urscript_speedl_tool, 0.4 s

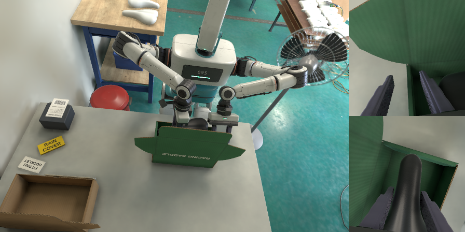R 107 829 496, -4 99 -14, -11 13 99, 52. L 315 854 438, 1 76 -65, -100 0 -1, 52. Base. Camera 1781, 10 81 57, 99 -12 0

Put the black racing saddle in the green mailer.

speedl(in_tool([-0.037, -0.013, 0.002, 0.06, 0.00, 0.30]), a=5) # right
rq_move(170) # right
speedl(in_tool([0.000, -0.001, 0.000, 0.00, 0.00, -0.01]), a=5) # left
rq_move(146) # left
set_base([0.000, 0.000, 0.000])
